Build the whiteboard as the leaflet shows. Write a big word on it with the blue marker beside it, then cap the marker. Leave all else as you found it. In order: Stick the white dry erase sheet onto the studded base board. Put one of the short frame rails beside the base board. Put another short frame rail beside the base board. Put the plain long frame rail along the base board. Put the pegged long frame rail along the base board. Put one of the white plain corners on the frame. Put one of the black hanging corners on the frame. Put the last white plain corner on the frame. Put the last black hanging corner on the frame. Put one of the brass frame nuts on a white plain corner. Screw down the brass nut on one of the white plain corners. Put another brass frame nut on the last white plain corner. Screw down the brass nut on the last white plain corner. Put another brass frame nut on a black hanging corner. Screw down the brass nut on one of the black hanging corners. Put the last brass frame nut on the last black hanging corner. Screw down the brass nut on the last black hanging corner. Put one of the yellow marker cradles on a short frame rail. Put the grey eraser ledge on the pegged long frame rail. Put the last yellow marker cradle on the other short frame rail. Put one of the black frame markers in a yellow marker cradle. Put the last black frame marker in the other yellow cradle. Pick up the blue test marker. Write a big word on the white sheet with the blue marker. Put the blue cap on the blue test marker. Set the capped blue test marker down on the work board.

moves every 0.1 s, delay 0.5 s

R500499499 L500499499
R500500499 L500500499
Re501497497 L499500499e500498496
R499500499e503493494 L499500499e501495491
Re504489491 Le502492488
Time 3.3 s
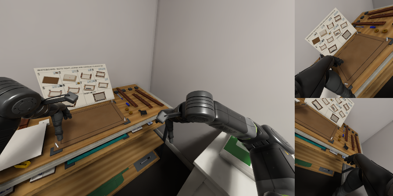C530 R522584325500600500462500593096t515488623i521606624m504606625r487607622l472604602e604567301 L419579319500600500538500407096t515512623i521394624m504394625r487393622l472396602e394586252 E478521

Re505487490 L500501498e502492486
Re505486490 Le502491486
Re505486490 Le502490486
R500499499e504487491 L499499499e503490488
R500498499e503488493 Le502491490
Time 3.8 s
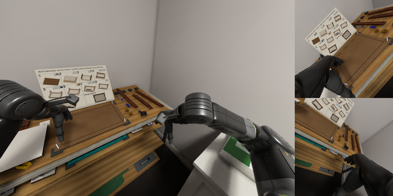C529 R521588327500600500462500593096t515488623i521606624m504606625r487607622l472604602e604568301 L418583321500600500538500407096t515512623i521394624m504394625r487393622l472396602e394587251 E478521

Re502491495 L500499499e502493492
R499498499 L500498499e501495495
L500498499
hold
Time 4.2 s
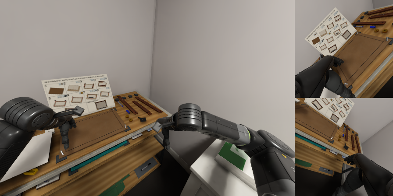C527 R519597332500600500462500593096t515488623i521606624m504606625r487607622l472604602e604572302 L415593326500600500538500407096t515512623i521394624m504394625r487393622l472396602e393593250 E478521

hold
hold
R500498498
hold
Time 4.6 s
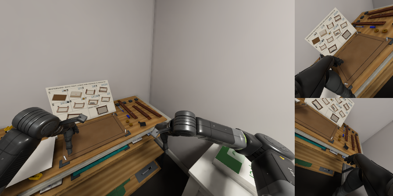C526 R517602335500600500462500593096t515488623i521606624m504606625r487607622l472604602e603575303 L414597329500600500538500407096t515512623i521394624m504394625r487393622l472396602e392596251 E478521

B504501503
B514502508
B525504514
B536506520
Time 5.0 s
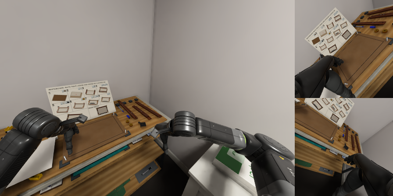C526 R517602335500600500462500593096t515488623i521606624m504606625r487607622l472604602e603575303 L414598328500600500538500407096t515512623i521394624m504394625r487393622l472396602e392596251 E478521

B545508525
B552509530
L498500500 B556510532
B558510533
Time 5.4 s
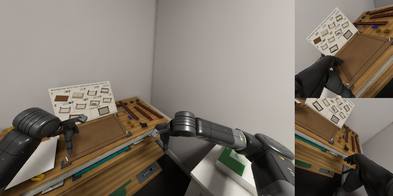C526 R517602335500600500462500593096t515488623i521606624m504606625r487607622l472604602e603575303 L414597329500600500538500407096t515512623i521394624m504394625r487393622l472396602e392596252 E478521

B557511533
B554510532
B549509528
B543507525
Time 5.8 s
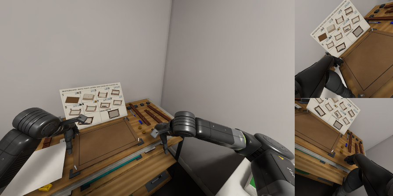C526 R517602335500600500462500593096t515488623i521606624m504606625r487607622l472604602e605575300 L414597329500600500538500407096t515512623i521394624m504394625r487393622l472396602e394596250 E478521

B533505519
B524504514
B512502507
hold
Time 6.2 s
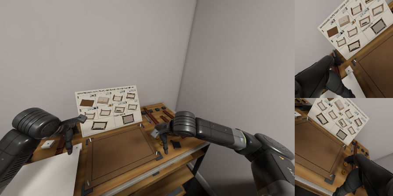C526 R518602334500600499462501593096t515488623i521606624m504606625r487607622l472604602e606575299 L414598328500600499538499407096t515512623i521394624m504394625r487393622l472396602e394596249 E478521

hold
hold
hold
hold
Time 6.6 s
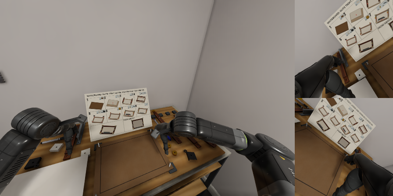C526 R518602334500600499462501593096t515488623i521606624m504606625r487607622l472604602e604574301 L415598328500600500538500407096t515512623i521394624m504394625r487393622l472396602e393596249 E478521

hold
hold
hold
hold
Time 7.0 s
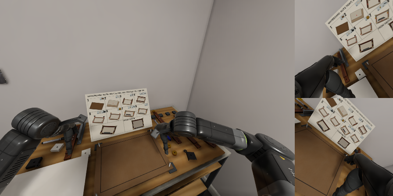C526 R517602335500600500462500593096t515488623i521606624m504606625r487607622l472604602e603575304 L414597328500600500538500407096t515512623i521394624m504394625r487393622l472396602e391596251 E478521

hold
E503501
E521509
E549520
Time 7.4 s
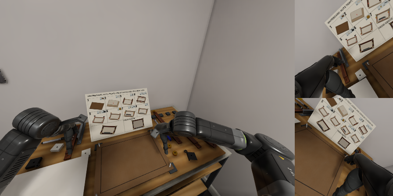C526 R517602334500600500462500593096t515488623i521606624m504606625r487607622l472604602e603575303 L414597328500600500538500407096t515512623i521394624m504394625r487393622l472396602e392596251 E478521

E574531
E582534
E565527
hold
hold
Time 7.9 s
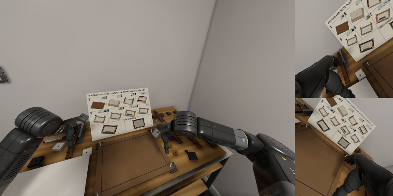C527 R520602334500600500464500593096t515488623i521606624m504606625r487607622l472604602e605574301 L417597330500600500536500407096t515512623i521394624m504394625r487393622l472396602e393595253 E479521

hold
hold
hold
hold
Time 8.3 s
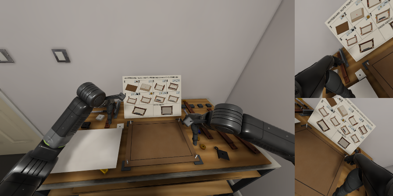C535 R555598322500600500497500600096t515488623i521606624m504606625r487607622l472604602e624571263 L456594352500600500503500400096t515512623i521394624m504394625r487393622l472396602e408592287 E498529

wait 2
Li501500500r500508501l500502501
Li502500500m501500500r500538496l502520507
Lm502500500r502563471l505552498
Li502500500r502555450l507562471
Lr502528451l505543452
Lr501505472l502514460
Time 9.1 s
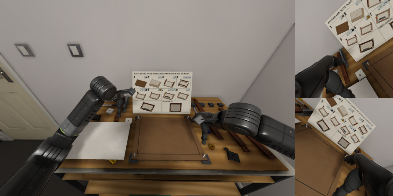C536 R558598320500600500500500600096t515488623i521606624m504606625r487607622l472604602e625570259 L460593353500600500500500400096t515512623i521394624m504394625r487393622l472396602e410591290 E500530

Ll501500484
Lr500499497l501500498
Lr500500498l501500498
Ri501500500r500492501l500499501 Ll500500498
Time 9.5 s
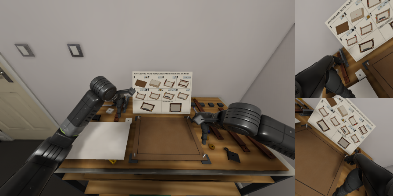C536 R558598320500600500500500600096t515488623i521606624m504606625r487607622l472604602e625570259 L460593353500600500500500400096t515512623i523395624m506394625r489459584l478457590e410591290 E500530

Ri502500500m501500500r500462496l502480507
Rm502500500r502437471l505448498 Ll500500499
Ri502500500m502500500r502446450l507437471
Rr502472451l505457452
Rr501495472l502486460
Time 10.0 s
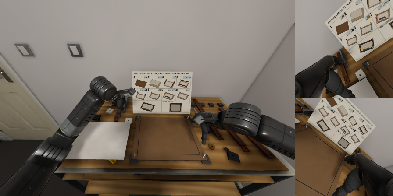C536 R558598320500600500500500600096t515488623i521606624m504606625r487607622l472604602e625570259 L460593353500600500500500400096t515512623i524395624m506394625r490460566l479462561e410591290 E500530

Rl500500482
Rr500501497
R502499501500499500500t500505501i500492501m500494500r500500498l501500498 L495499498500501500500t500495501i500509501m500506500
R506498503500497500500t500511501i500486501m500489500 L488499497500503500500t500489501i500514501m500511500
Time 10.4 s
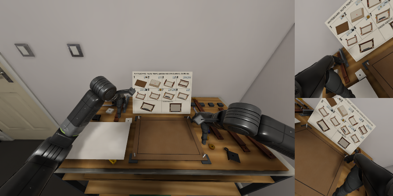C536 R558598320500600500500500600096t515488623i523605624m506606625r489541584l478543590e625570259 L460593353500600500500500400096t515512623i524395624m506394625r490460566l479461560e410591290 E500530

R513496508500493500500t500511501i500486501m500488500 L475498495500507500500t500489501i500514500m500512500
R521495513500489500500t500513500i500489500m500488500 L462498493500511500500t500487500i500511500m500512500
R528494517500486500500t500512500i500489500m500488500 L451498491500514500500t500488500i500512500m500512500
R532494519501484500500t500513500i500489500m500488500 L445498491500516499500t500487500i500513500m500512500
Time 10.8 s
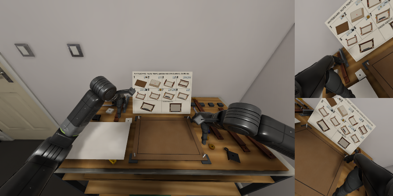C536 R558598320500600500500500600096t515488623i524605624m506606625r490541567l478538561e625570259 L460593353500600500500500400096t515512623i524395624m506394625r490460566l479461560e409591290 E500530

R533493521501483500500t500513500i500489500m500488500 L444498491500516499500t500487500i500512500m500512500
R535493522501483500500t500511500i500495500m500489500 L443498490500516500500t500489500i500505500m500511500
R534493522501483500500t500503500i500495500m500495500 L444499490500516500500t500497500i500503500m500505500
R534494522501483500500t500502500m500496500 L444498491500517500500t500498500m500504500
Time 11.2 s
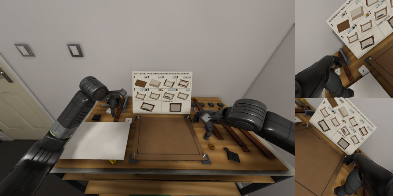C536 R563597324500600499491501600076t515500624i524590626m506593625r490540566l479539560e628568254 L451593352499600500491500400076t515500624i524411625m506407625r490460566l479461560e402592285 E500530

R533494521500483500500t500501500 L445498491500516500500t500499500i500502500
R532494519500484499500t501514498i499493499m500492498r500500498l500501498 L447498491500515500500t501487498i499507499m500507498r500500498l500499498
R526495515501487499500t500501500i500499500m500499500r501500500l500501500 L456499492500513500500t500499500i500501500m500501500r500500501l500499500
R517497510501491499500t500499500i500501500r500500501 L469498494500510500500t499500500i500498500r500500501
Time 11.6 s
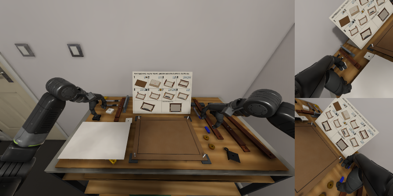C536 R579595334500600500465500593045t515517624i524577626m506577625r490540566l479539560e631565249 L425593348500600500465500406044t515483624i524425625m506423625r490460566l479461560e383590270 E500530

R510497506500495500500t499495501r500500501l500500501 L482498496500506500500t499505501
R505498502500498500500 L492498498i500498500
hold
hold
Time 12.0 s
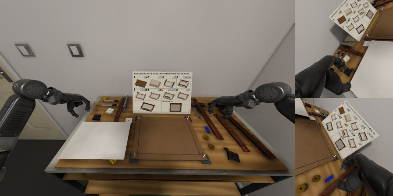C536 R593593342500600500444500583033t516523624i523571625m506572624r490540565l479539559e629567253 L403592344500600500445500416034t516477624i523429625m506428624r490460565l478461559e376586262 E500530

hold
hold
hold
R499498498 L500499498
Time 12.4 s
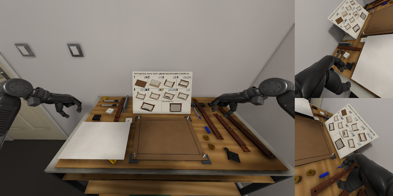C536 R596592345500600500438500579039t515519624i524574626m506574625r490540566l478539560e628567256 L396592343501600500439500421040t515481624i524426625m506426625r490460566l478460560e375584261 E500530

hold
L500498498
hold
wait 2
R506496494500501500500 L500500498501502500500t500494500i500504500m500505500
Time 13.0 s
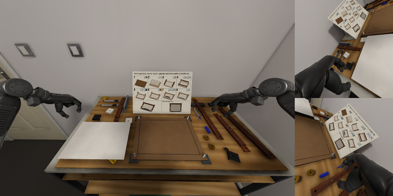C536 R596592345500600500439500579040t515519625i524574626m506574625r490540566l478539560e628567255 L396592343500600500439500420040t515481625i524426625m506426625r490460566l478460560e375584261 E500530

R513494488500503500500 L499502495502505499500
R523490479500507500500 L499504492504508497500t500494500i500504500m500505500
R530487473500509500500 L498506489505512495500t500496500i500504500m500504500
R534486470500510500500 L498507488506514494500t500499500i500499500m501500500
R534487471500509500500 L497508488506516493500t501490497i500504499m500505498r500500499l501500499
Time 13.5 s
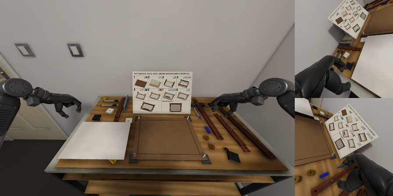C536 R596592345500600500439500579040t515519625i524574626m506574625r490540566l478539560e628567255 L396592343500600500439500421040t515481625i524426625m506426625r490460566l478460560e375584261 E500530

R526489477500507500500 L497508488506516493500t500499500i500502500m500501500r500500499l501501500
R518492485500505500500 L497508488505516493500t500494499i500503500m500503499l500500499
R509496492500503500500 L497509488504516492500t501487497i499506499m500506498r500500497l500500498
L497509489504516492500t500502500i500501500m500499500r500500501l500500501
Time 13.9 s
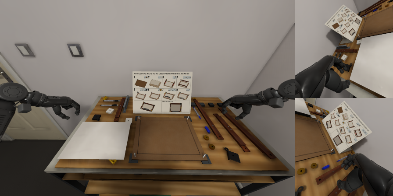C536 R607588336500600500447500585040t515519625i524574626m506574625r490540566l478539560e632563246 L396594340506600505429508430027t515474625i524431625m506433625r490460566l478460560e374586258 E500530

L497509489504516492500t500506501r500500501l500500501
L497508489503516492500m500496502
L497506489502516491500
L498504489502516491500e502497507
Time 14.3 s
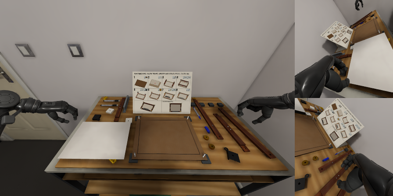C536 R617584328500600500455500589040t515519625i524574626m506574625r490540566l478539560e634556234 L395597336517598511417521449020t515469624i524433625m506435624r490460565l479461559e374590254 E500530

L498503489502516492500e499493506
L497504489501516492500e499491507
L497509491501514492500e500493507
L498515493500511494500e500494506
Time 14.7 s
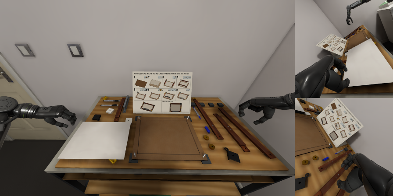C536 R617584328500600500456500590040t515519625i524574626m506574625r490540566l478539560e635556233 L395601331532594511411533470022t515472624i523434625m506434625r490460566l478461560e375592254 E500530

L499518495500507496500e499496503
L499517496500504498500e498497501
L499513498500502499500e498497499
L499507499e498497499
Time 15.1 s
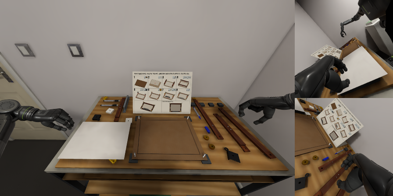C536 R617584328500600500456500590040t515519625i524574626m506574625r490540566l478539560e635556233 L394604326546589503412547494023t515472624i524434625m506434625r490460566l478461560e375590258 E500530

hold
L500500500
hold
hold
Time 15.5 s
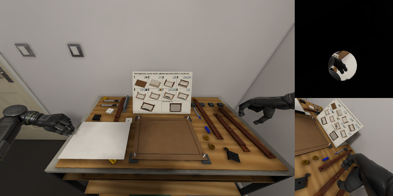C536 R617584328500600500456500590040t515519625i524574626m506574625r490540566l478539560e635556233 L394611325550587500413550501023t515472624i523434625m506434625r490460566l478461560e375588258 E500530

hold
L501501499
L501504499
L501508500
L502511500
L503512500
L504510499
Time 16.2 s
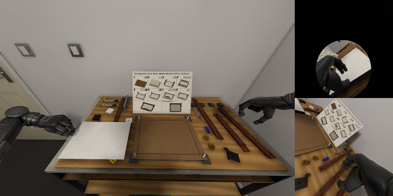C536 R617584328500600500456500590040t515519625i524574626m506574625r490540566l478539560e635556233 L394612325550587500413550501023t515472624i524434625m506434625r490460566l478461560e375588258 E500530

L505507499
L506503499
L506501500
L505500500
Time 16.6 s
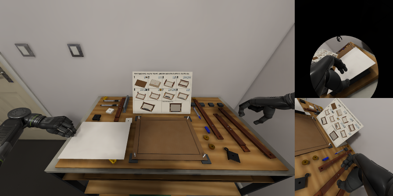C536 R617584328500600500456500590040t515519625i524574626m506574625r490540566l478539560e635556233 L395615325550587500413550501023t515472624i523434625m506434625r490460566l478461560e376590258 E500530

L505500500
L505500500
L504499500t499497500
L503497499t499496500
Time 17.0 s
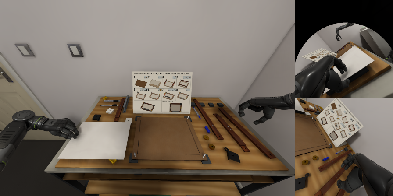C536 R617584328500600500456500590040t515519625i524574626m506574625r490540566l478539560e635556233 L397618325550587500413550501024t515473624i524434625m506434625r490460566l478461560e376591258 E500530

L503494499t499495500
L502491500t500493499
L503489500t500491499
L504488500
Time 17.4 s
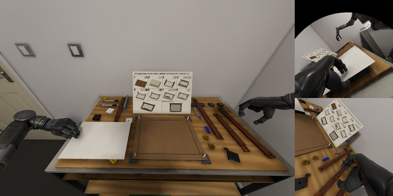C536 R617584328500600500456500590040t515519625i524574626m506574625r490540566l478539560e635556233 L398618325550587500413550500026t515476624i524434625m506434625r490460566l478461560e376591257 E500530

L507487500t500490498
L510488500t501490498
L513491500t501489498
L514494500t501489498
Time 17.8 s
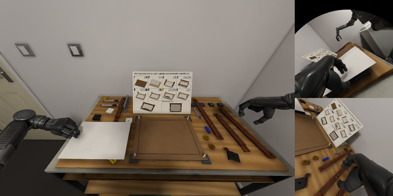C536 R617584328500600500456500590040t515519625i524574626m506574625r490540566l478539560e635556233 L399616325550587500413550500028t515477625i524434625m506434625r490460566l478461560e376591257 E500530

L513497500
L511500500t501496499i500501500m500503500
L509502500t501501500i500504500m500505500
Lt501504501m500505500
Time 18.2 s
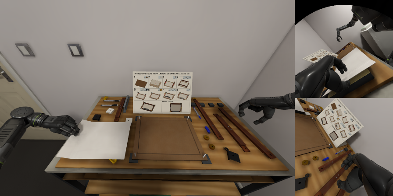C536 R617584328500600500456500590040t515519625i524574626m506574625r490540566l478539560e635556233 L401612325550587500413550500026t514476625i524434625m506434625r490460566l478461560e375590256 E500530

Lt500503501i500504500m500505500
Lt500503501i500504500m500505500
Lm500505500
Li500504500m500505500
